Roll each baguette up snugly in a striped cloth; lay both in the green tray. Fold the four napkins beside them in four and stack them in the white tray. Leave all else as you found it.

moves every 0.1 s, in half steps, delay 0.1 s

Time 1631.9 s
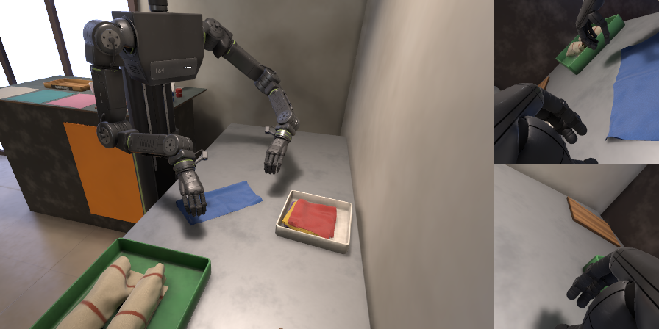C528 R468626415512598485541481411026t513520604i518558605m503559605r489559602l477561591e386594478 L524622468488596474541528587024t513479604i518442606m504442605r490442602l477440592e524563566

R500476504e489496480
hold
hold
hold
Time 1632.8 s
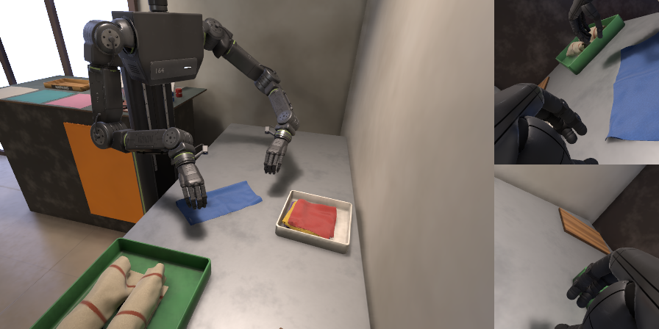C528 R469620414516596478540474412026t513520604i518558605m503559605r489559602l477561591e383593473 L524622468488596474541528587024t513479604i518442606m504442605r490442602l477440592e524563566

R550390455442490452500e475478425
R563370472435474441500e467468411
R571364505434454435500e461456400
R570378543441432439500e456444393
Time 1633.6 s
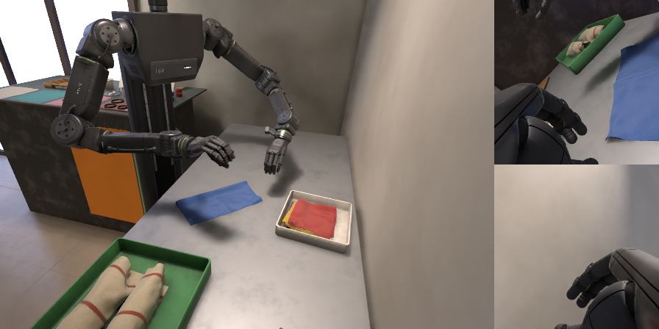C528 R490587419579550465539414467026t513520604i518558605m503559605r489559602l477561591e372580445 L524622468488596474541528587024t513479604i518442606m504442605r490442602l477440592e524563566

R449580579501424538500
R438584554505442542500
R441572533504462540500
R455550517503478530500
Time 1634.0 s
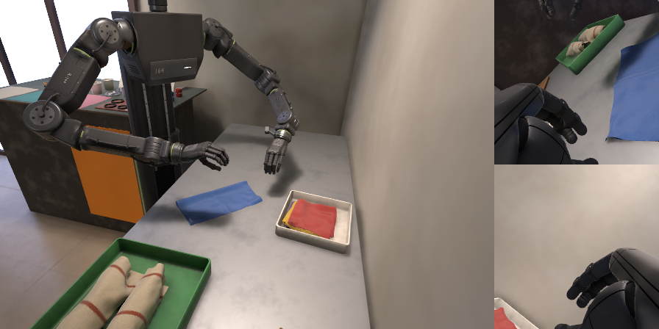C528 R482600433576565498564424489026t513520604i518558605m503559605r489559602l477561591e364568433 L524622468488596474541528587024t513479604i518442606m504442605r490442602l477440592e524563566

R474524508502488517500
R488508505
hold
hold
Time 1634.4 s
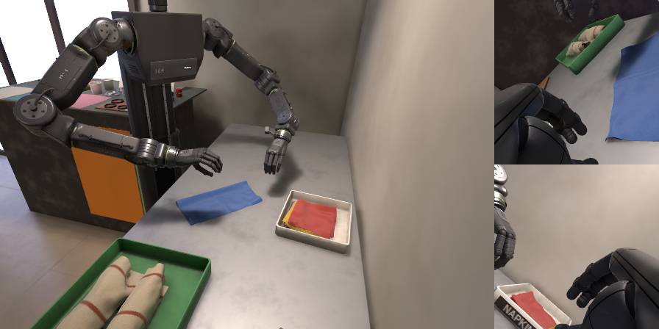C528 R478605434569572504572431494026t513520604i518558605m503559605r489559602l477561591e361563430 L524622468488596474541528587024t513479604i518442606m504442605r490442602l477440592e524563566

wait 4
R500498504
hold
hold
hold
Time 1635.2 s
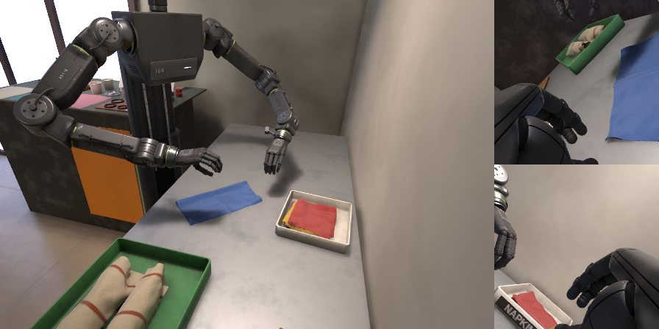C528 R478605435569572504572431494026t513520604i518558605m503559605r489559602l477561591e361563430 L524622468488596474541528587024t513479604i518442606m504442605r490442602l477440592e524563566

hold
R501500505
R507500523505492503500
R519504558512482507500e526508495
R532508600521468515500e547510488
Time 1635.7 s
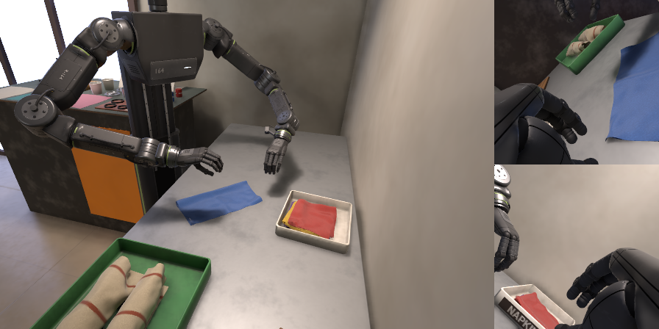C528 R478605437568573506573432494026t513520604i518558605m503559605r489559602l477561591e362563431 L524622468488596474541528587024t513479604i518442606m504442605r490442602l477440592e524563566

R537514638525456524500e567510484
R536520660526450539500e587504475
R525528666519452551500e604494469
R514536650507462560500e615482466
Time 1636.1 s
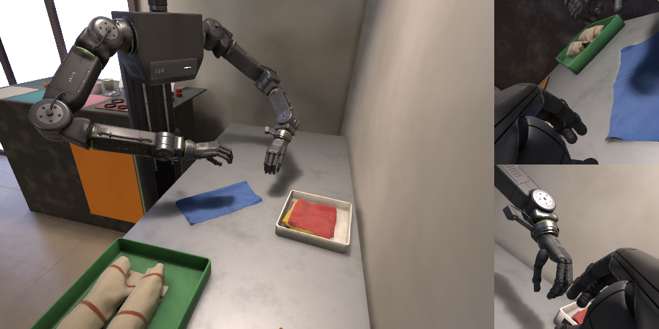C528 R484608460552579532582444505026t513520604i518558605m503559605r489559602l477561591e371565429 L524622468488596475541528587024t513479604i518442606m504442605r490442602l477440592e524563566

R504542616494476561500e622466463
R500542579480490558500e623454465
R500538539472504548500e613446469
R503526511466512534500e599444477
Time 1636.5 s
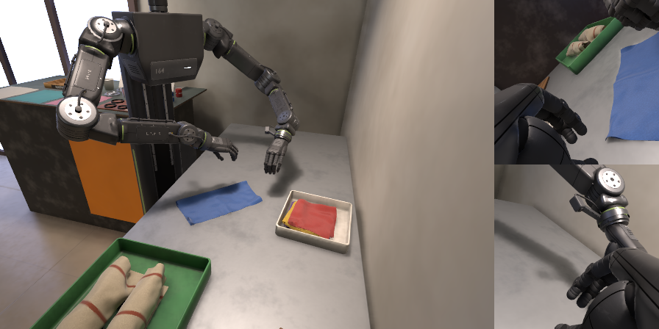C528 R484616479518592534595475518026t513520604i518558605m503559605r489559602l477561591e390562424 L524622468488596474541528587024t513479604i518442606m504442605r490442602l477440592e524563566

R507516492470516519500e580448482
R507506488476514509500e558458488
R503502490485510505500e536474494
Re518486497
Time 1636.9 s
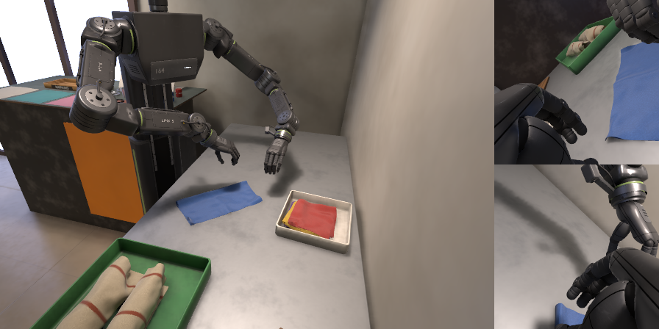C528 R485619478509598518599489513026t513520604i518558605m503559605r489559602l477561591e404554420 L524622468488596474541528587024t513479604i518442606m504442605r490442602l477440592e524563566

R498498499497502501500
hold
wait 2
Rt500495500i500505500m500505500r500505500l500505500 L495498504500498500500t500506500i500495500m500495500r500494500l500494500
Rt500489500i500511500m500510500r500511500l500508500 L492498509502494501500t500511500i500489500m500489500r500489500l500489500
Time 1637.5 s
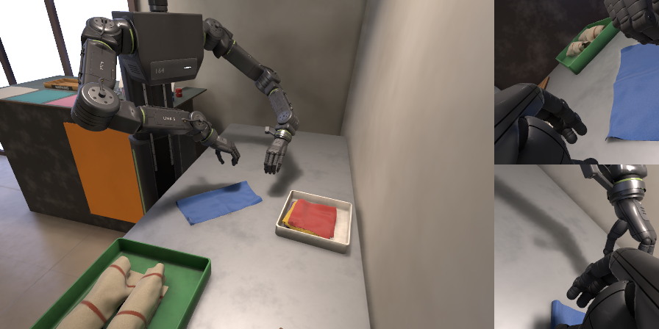C528 R485619477509598516599489511026t513520604i518558605m503559605r489559602l477561591e406553420 L524622468488596474541528587024t513479604i518442606m504442605r490442602l477440592e524563566

Rt500488500i500512500m500512500r500512500l500511500 L487498518502486501500t500513500i500488500m500487500r500488500l500489500
Rm500508500 L483498525503480502500r500492500
L477498535503472502500l500496500
L473496542502466504500
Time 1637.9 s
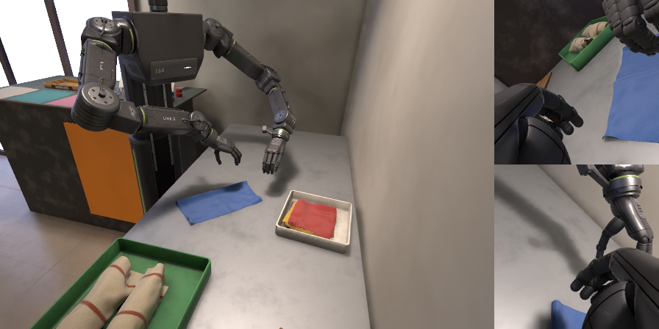C528 R485619477509598516599489512049t513509605i518571605m503571605r489571602l477572591e406553420 L523622470489596475535527590049t513491604i518430606m504429605r490430603l477428592e525562570

Rl500501500 L467496548502462504500
L463496550501460505500
L459496550501460505500l500499500
L461494551501460505500l500500499
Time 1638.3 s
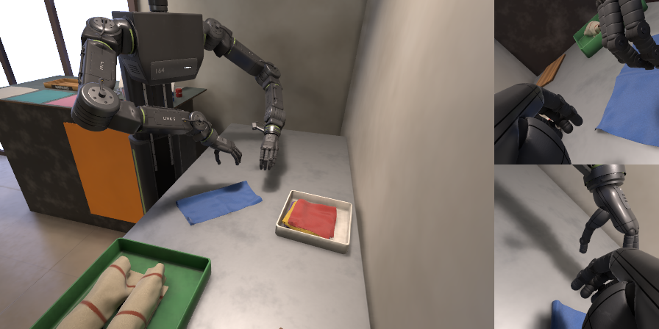C528 R485619477509598516599489512052t513507604i518571605m503572605r489572602l477574591e406553420 L518622478493597475515526596052t513493604i518429606m504428605r490428603l477426592e524559580

L463494550502458504500e442536568
L468496551502456504500
L468496551502456504500l500500499
L468498551504456505500l500500499
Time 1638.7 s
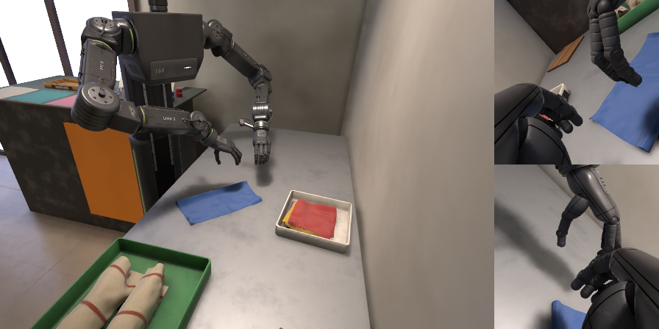C528 R485619477509598516599489512052t513507604i518571605m503572605r489572602l477574591e406553420 L512621486496597475491525597052t513493604i518429606m504428605r490428603l478429593e515565591

R497502501 L467500548505458503500l500500499
R497504501 L467502543505458503500l499496499
R497508501 L464506537504458505500
R498510499 L464508530504456505500
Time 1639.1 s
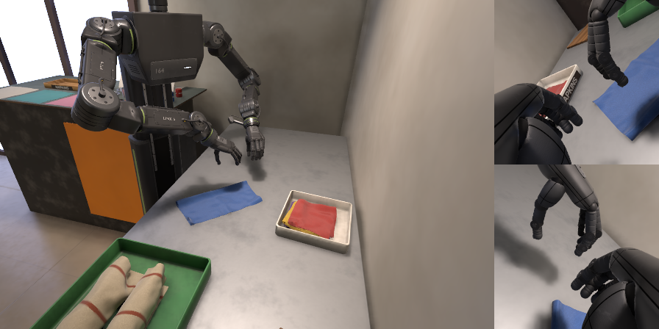C528 R485619477509598516599489512052t513507604i518571605m503572605r489572602l477574591e406553420 L507621494499597476467522592052t513493604i518429606m504428605r490428603l478431593e503571600

R497514501 L463512520503456506500l500499500
R497518501 L464516514503458506500
R497520501 L462518510503458506500l499499499
R497522501 L463520508503458506500
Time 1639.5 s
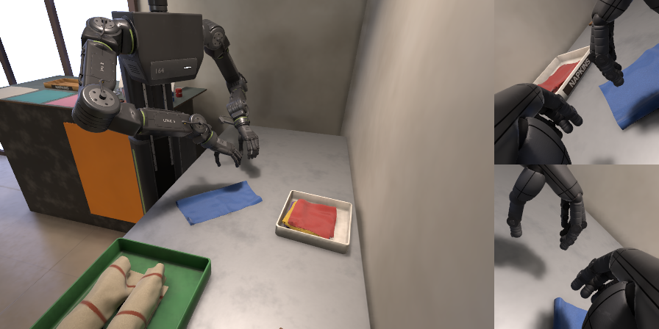C528 R485622477509598516599489512052t513507604i518571605m503572605r489572602l477574591e405554421 L501623498501597478445519581052t513493604i518429606m504428605r490428603l478429593e487578602

R497522501 L461520507503458506500
R497522501 L462518505503458506500l500500499
R497522501 L462518505503458506500l499496499
R497520501 L464518506503460506500
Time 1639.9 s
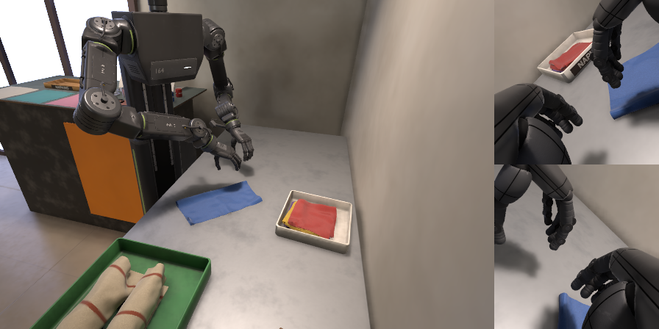C528 R485625477509598516599489512052t513507604i518571605m503572605r489572602l477574591e405557422 L495626499502598479426515566052t513493604i518429606m504428605r490428603l478431593e470584599

R497518501 L469516505503466506500
R499514502 L475512504501472505500l500499499
R499512502 L480508502501478503500e459504483
L486506504501484503500
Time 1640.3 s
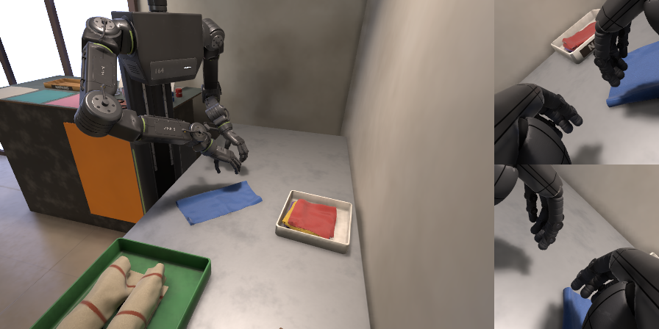C528 R485629477509598516599489512052t513507604i518571605m503572605r489572602l477574591e405558423 L490629500502598481414511549052t513493604i518429606m504428605r490428603l477428593e456586595

R499504502 L492504502l499496499
hold
hold
Ll500499499
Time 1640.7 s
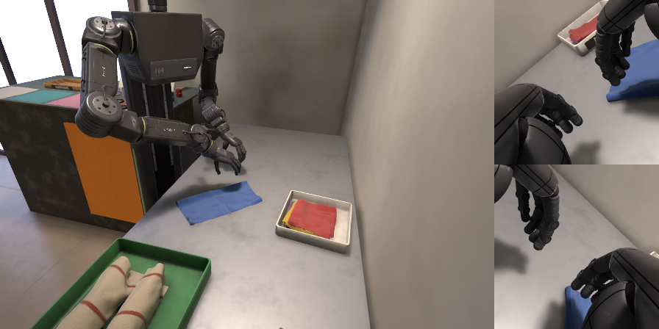C528 R485630477509598516599489512052t513507604i518571605m503572605r489572602l477574591e405559424 L489630500502598482410510543052t513493604i518429606m504428605r490428603l477428593e452587593

hold
hold
Ll500500499 B500498502
Ll499496499 B502492508
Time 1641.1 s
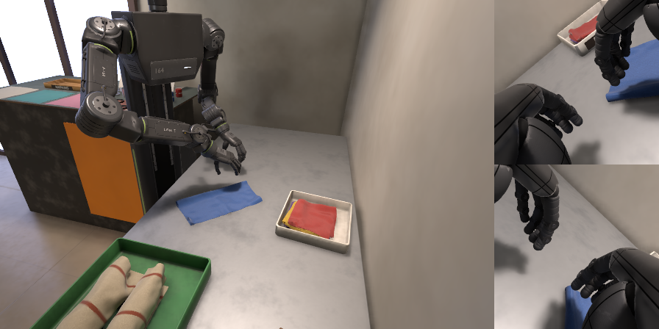C528 R485630477509598516599489512052t513507604i518571605m503572605r489572602l477574591e405559424 L489630500502598482410510543052t513493604i518429606m504428605r490428603l478430593e452587593

B505482518
R497498498502500501500 B507473528
Ll500499499 B509465536
Ll500499499 B511457543
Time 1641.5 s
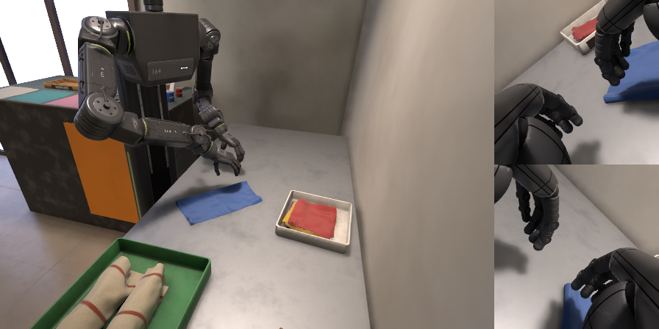C528 R484630475507598516598490518052t513507604i518571605m503572605r489572602l477574591e407559417 L487630498503598482408510537052t513493604i518429606m504428605r490428603l478428592e446587589

R498500499 Ll499500500 B514450551
R498500499 Ll499500500 B516444557
Ll499496499 B517440561
B518437565
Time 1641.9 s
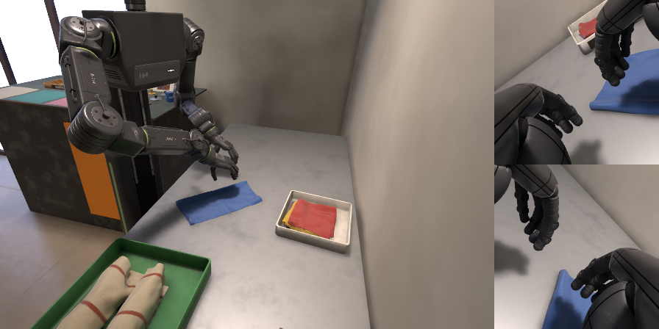C528 R482630466504598517594490533052t513507604i518571605m503572605r489572602l477574591e415559398 L481630489506598483403510522052t513493604i518429606m504428605r490428603l478431593e428587574

B519435567
Ll500499499 B520434567
Ll500499499 B519435566
L500500500l500499500 B518438565
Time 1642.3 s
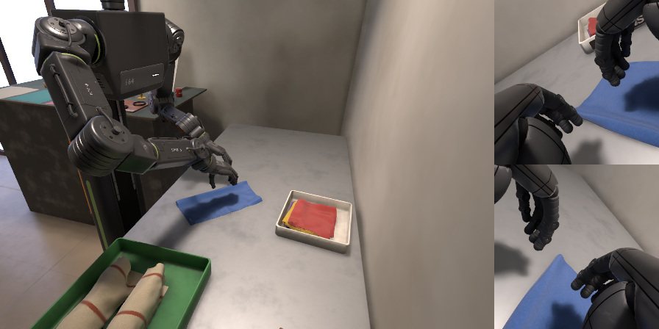C528 R481630454501598518585490551052t513507604i518571605m503572605r489572602l477574591e429559375 L476630477510598484401510502052t513493604i518429606m504428605r490428603l478428593e407587550

Ll499500500 B517441561
Ll499499500 B516446556
Ll499498499 B514452550
B511458543
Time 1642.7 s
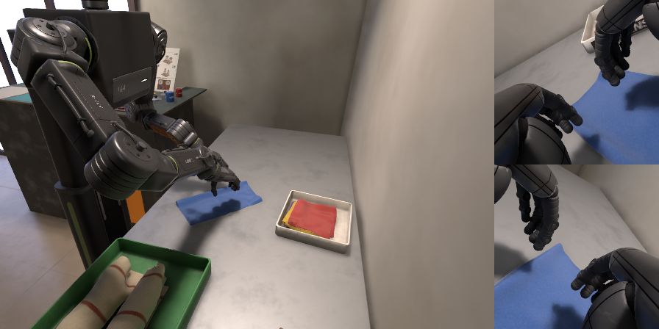C528 R483630445497598518575490565052t513507604i518571605m503572605r489572602l477574591e447559357 L474630466512598486402510485052t513493604i518429606m504428605r490428603l477428593e392587525

B509466534
Ll500500499 B507475525
B504484517
Ll500500499 B501493508
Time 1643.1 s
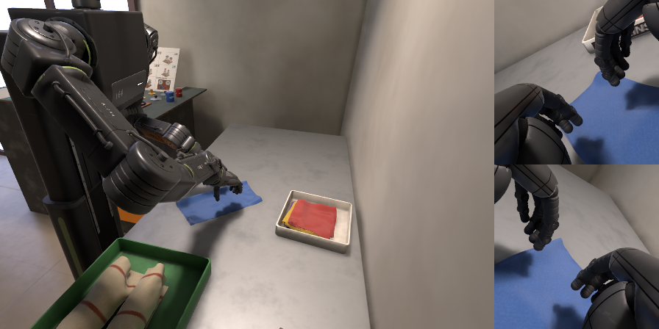C528 R485630439496598518568490572052t513507604i518571605m503572605r489572602l477574591e458559348 L474630459513598488404510475052t513493604i518429606m504428605r490428603l478430593e386587509

Ll499495498
Ll499495498
hold
hold
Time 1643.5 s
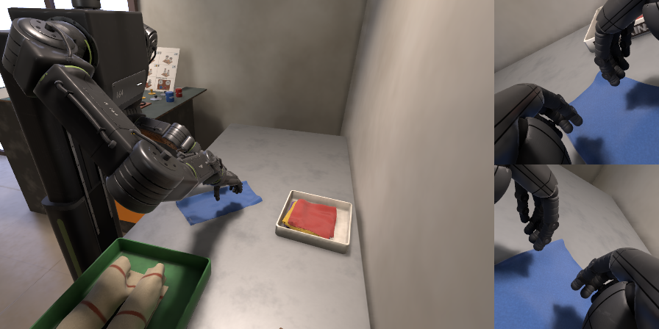C528 R485630440496598518568490573052t513507604i518571605m503572605r489572602l477574591e460559347 L473630460513598487404510475052t513493604i518429606m504428605r490428603l478430593e385587507

Ll500500499
Ll499497499
hold
hold
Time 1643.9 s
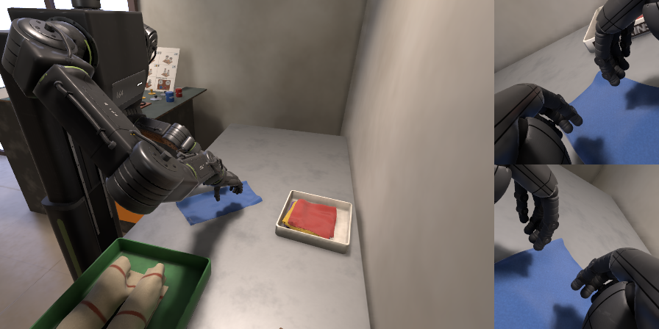C528 R485630440496598518568490573052t513507604i518571605m503572605r489572602l477574591e460559347 L473630460513598488404510475052t513493604i518429606m504428605r490428603l478431593e386587507

R497504501 L497504501
R498508499499500502500 L498508499499500502500
R497518501498500503500 L500518500498500503500l500500499
R499526502497502505500 L499526502497500505500l499496499
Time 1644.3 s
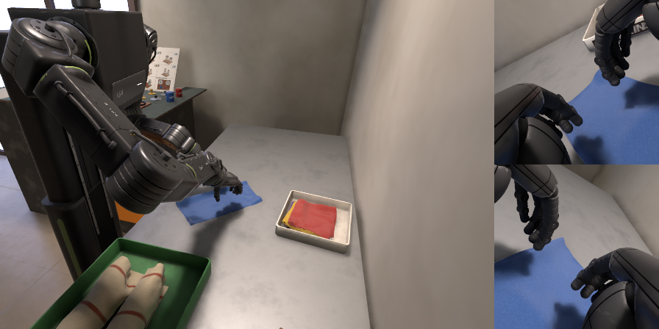C528 R485631440495598517568491573052t513507604i518571605m503572605r489572602l477574591e459559347 L473631460513598487404509475052t513493604i518429606m504428605r490428603l478430593e386587507

R498532503496502507500 L499534502496502507500
R499536502496502507500 L499536502496502507500
R496534502496502507500 L499534502l500499499
R497530501 L499530502497500505500l500499499
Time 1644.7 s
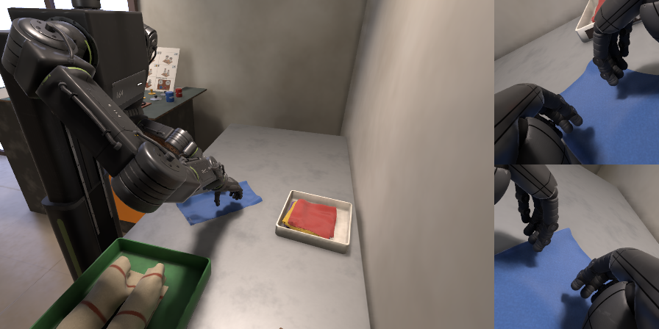C528 R485636440492598515569495572052t513507604i518571605m503572605r489572602l477574591e460561350 L473636460509598485403505475052t513493604i518429606m504428605r490428603l477427592e387587507

R497524501 L497524501l500499499
R497518501497500501500 L497520501l500500499
R498514499 L497516501
R498512499499500502500 L500512500l499496499
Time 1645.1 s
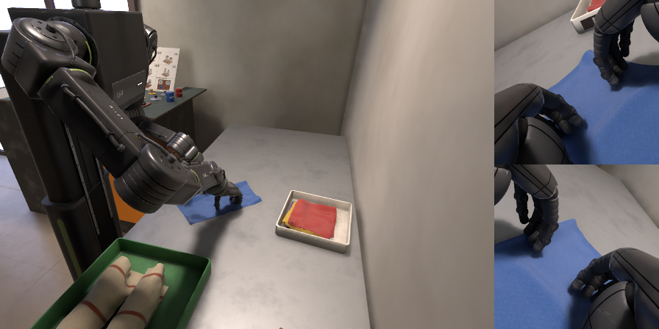C528 R485640440490598514569497572052t513507604i518571605m503572605r489572602l477574591e460562352 L473641460507598484403503475052t513493604i518429606m504428605r490428603l478431593e388587507

R498510499 L500510500499500502500
R498508499
L497504501l500499499
hold
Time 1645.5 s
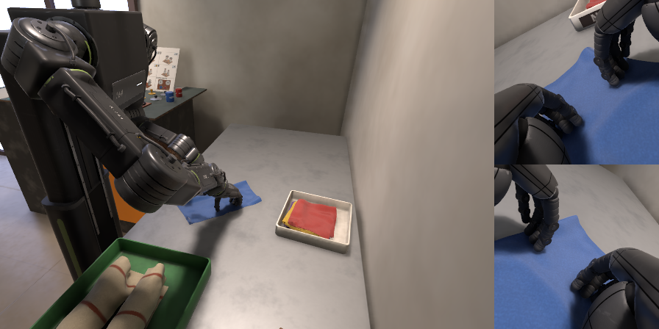C528 R485642440489598514569497572052t513507604i518571605m503572605r489572602l477574591e460563353 L473642460507598484403502475052t513493604i518429606m504428605r490428603l478428593e388588507

hold
Rt500505500i500495500m500495500r500495500l500494500 Lt500494501i500504500m499505501r500505500l499499499
Ll498499499
Rt500505500i500495500r500495500l500495500 Lt500495500i500504499r500505500l499498499
Rt500505500i500495500m500496500r500495500l500494500 Lt499496500i500505500m500505500r500505500l499497498
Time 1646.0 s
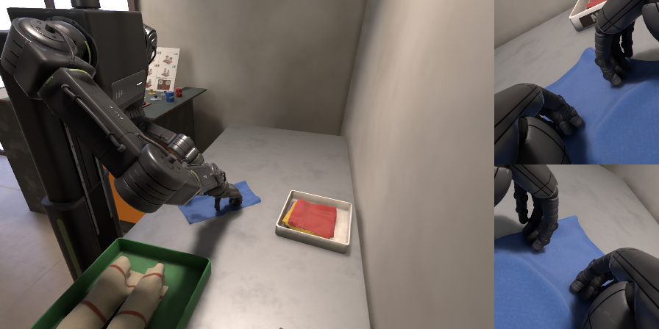C528 R485642440489598514569497572047t513509604i518568605m503569605r489568602l477569592e460563353 L473642460507598484403503475046t513490605i518432606m503431605r490432603l478432593e388588507

Ri500495500m500496500r500495500l500494500 Lt499496500i500505500m500505500r500505500l499497498
Rt499504500i500495500m500496501r500495500l500494500 Lt499496500i500505500m500505500r500506500l499496498
Rt499504500i500495500m500496501r500494500l500495500 Lt500495500i500505500m500505500r500506500l499493498
Rt499504500i500495500m500496500r500494500l500495500 Lt500495500i500505500m500505500r500506500
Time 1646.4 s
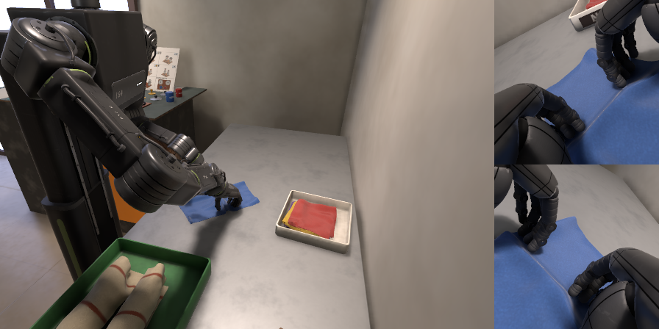C528 R485642440489598514569497572038t513513604i518562605m504564605r489563602l477562592e460563353 L473642460507598484403502475038t513487605i518438605m503436605r490438603l478432593e388588507

Rt500505500i500495500m500495500r500494500l500495500 Lt500495500i500505500m500505500r500506500
Rt500505500i500495500m500495500r500494500l500495500 Lt499495500i500505500m500504501r500506500
Rt500505500i500495500r500494500l500495500 Lt499494500i500505500m500504501r500506500
Rt500505500i500495500m499496500r500494500l500495500 Lt499494500i500505500m500504500r500506499
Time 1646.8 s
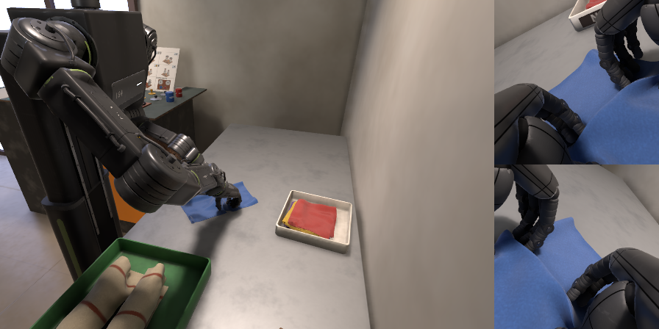C528 R485642440489598514569497572027t513518605i518556605m504559605r490556603l477556592e460563353 L473642460507598484403502475027t513482605i518444605m504441605r490445603l477428593e388588507

Rt500505500i500494500m499496501r500494500l500495500 Lt500494500i500506500m499505500r500506499
Rt499505500i500494500m500496501r500494500l500495500 Lt500494500i500506500m499505500r500506500
Rt499505500i500494500m500496501r500494499l500495500 Lt500494499i500506499m500504500
Rt500505500i500493500m500496501r500494499l500495500 Lt500494499i500507499m500504500r500505500
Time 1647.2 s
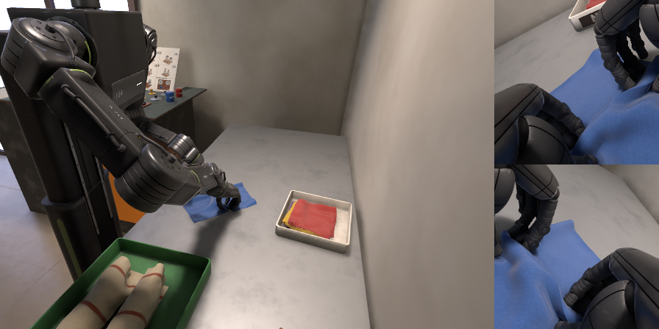C528 R485642440489598514569497572016t513523605i518550606m504554605r490550603l477549592e460563353 L473642460507598483403502475015t513475605i518450606m503446605r490452602l477428593e388588507

Rt500506500i500493499m500495500r500494500l500495500 Lt500495500i499506500m500504501r500506500
Rt500506500i500492498m500495500r500495500l500495500 Li499506500m500504501
Rt500507500m499495500r500495500l501495500 Lt499494499i500507498m500504500r500506500l500497499
Rt500508499m499495500r500496500 Lt499492499i500508498m500505500
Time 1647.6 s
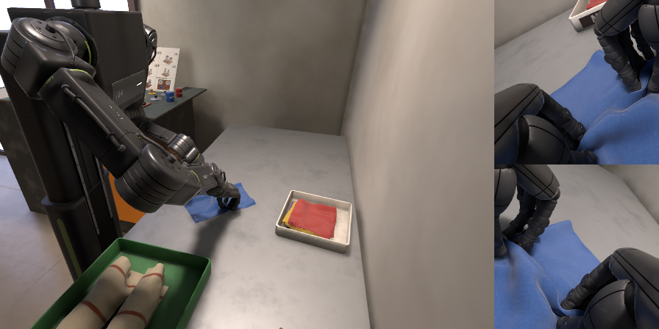C528 R485642440489598514569497572006t513527605i518543606m504548605r490542602l476543592e460563353 L474642460507598483403503475007t513472605i518454606m504451605r490458603l477428592e388588507

Rt500504499m500495500 Lt500494499i500503499m499505500
R499506497t500505499i499497499m500499500 Lt499496499m499505500
Rt501515495i499493497m500498498 Lt500490497i499505498m500502499
R499506497t502524491i498488495m500496498 Lt501480493i498510496m500503498
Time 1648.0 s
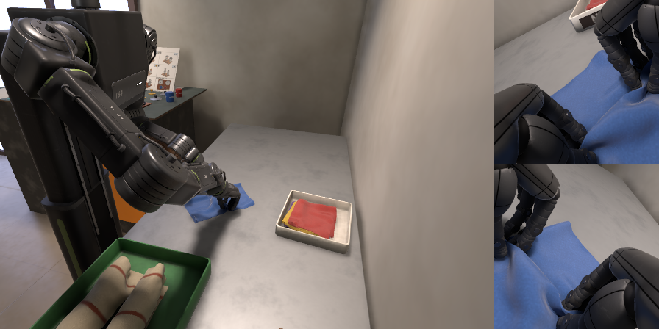C528 R485641440489598514569497572003t513528606i518542606m504545605r490539602l477540592e460563353 L474641460507598483403503475004t513472606i518456606m503455606r490461603l477427592e388588507

Rt503530487i498485493m500494497 Lt502472489i498514494m501505497l500499500
Lt503472488i498515494
hold
Ri499484493 Li498515493m500507496r500501499
Lt502472487i496515493m500508496
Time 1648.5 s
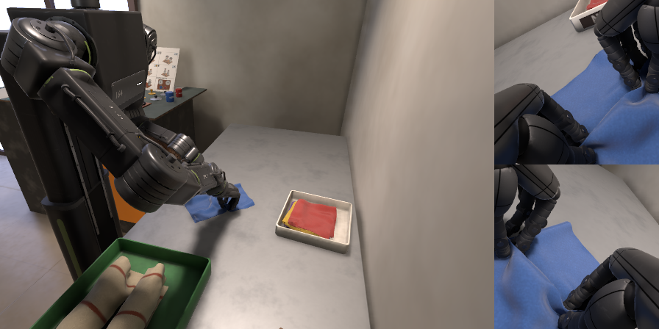C528 R485642440489598514569497572001t513530605i517543606m503545605r490539603l477540592e460563353 L473641460507598483403503475001t514469605i520458606m504454605r490461603l477426592e388588507

hold
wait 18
R499502497 L496504502
R499498497 L496500502
R499492497 L496494502
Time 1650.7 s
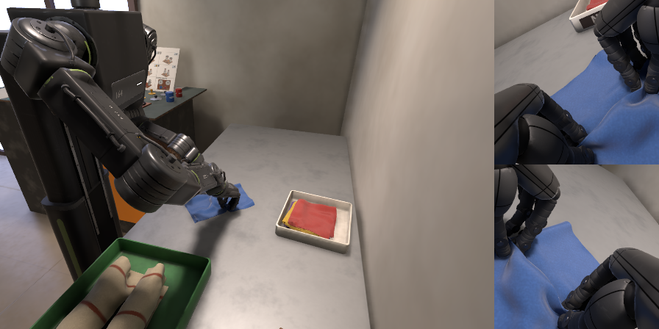C528 R485641440489598514569497572001t513530605i518542606m503545605r490539603l477540592e460563353 L474641460507598483403503475000t512468605i518456606m504455605r490461602l477426592e388588507

R499484497 L497486501503500499500t503473488m500507497
R499476497499500497500 L497478501
R499472497 L496472500
R501470498 L495470501
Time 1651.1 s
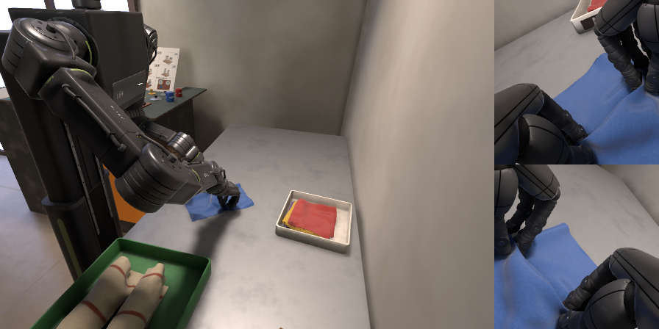C528 R485640440489598514569497572001t513530605i518542606m503545605r490539603l477540592e460562352 L474640460507598484403503475000t512468605i517456606m503455605r490461602l477426592e388588507

R501470498501500498500 L496472502501502498500e501498510
R501470498e510480492 L499472502e503498511
R501470498501500498500 L499472502e502498508
R501470498 L497470501501500498500e500498504
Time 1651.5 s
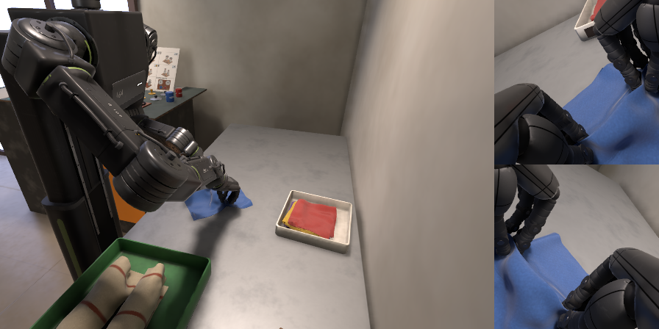C528 R485635440490598515569496572001t513530605i518543606m503545605r490539603l477540592e461560350 L473635460508598484403504475000t512467605i517456606m503455605r490461602l477426592e387587508

R499470497 L496470502
R498472499 L496472502
R498472499501500498500 L497474501501500498500
R498478499 L497480501
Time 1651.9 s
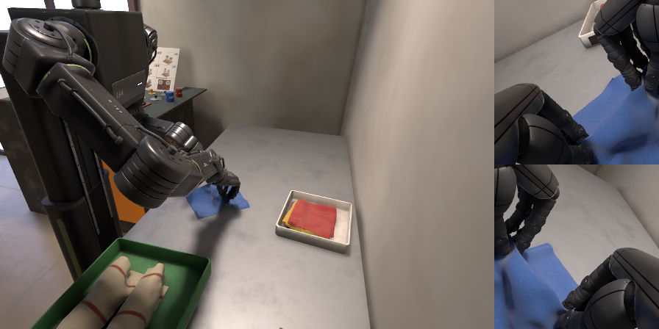C528 R485630440491598515569496572001t513530605i518543606m503545605r490539603l477540592e462557349 L473630460508598485403504476000t512467605i517456606m503455605r490461602l477426592e387587508

R499484497 L497484501
hold
R501494498
hold
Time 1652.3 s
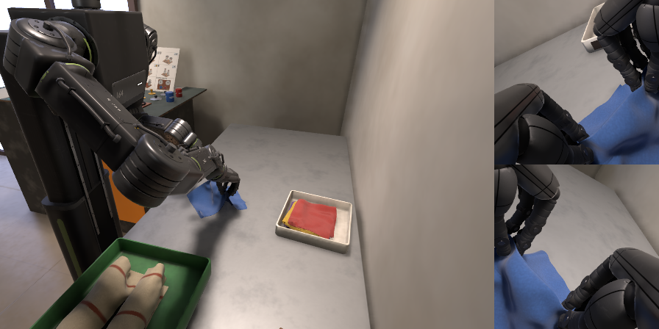C528 R485627440491598515569495572001t513530605i518542606m503545605r490539603l477540592e462556348 L473627460509598485403505476000t512467605i517456606m503455605r490461602l477426592e387587508

hold
hold
R501494498499500497500 L499494502
R501488498499502497500 L501488503501502498500
R501478498500504496500 L501478503502502497500
